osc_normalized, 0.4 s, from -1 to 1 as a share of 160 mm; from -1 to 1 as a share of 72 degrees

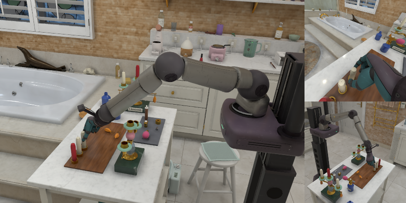R 756 -4 905, 44 16 -88, 35 -94 0, 25, tips 15 19 124, 15 74 125, 6 43 74, -11 40 66, -21 40 60. Base. Camera 311 981 1602, 12 -89 -44, -99 -15 4

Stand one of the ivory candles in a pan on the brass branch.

[0.002, -0.002, -0.001, 0.000, 0.000, 0.000, 0.63, 0.000, 0.031, 0.005, 0.001, -0.029, 0.004, 0.000, 0.002, 0.001, 0.005, 0.000, -0.001, -0.007, 0.004, 0.003, 0.000, 0.000, 0.000]
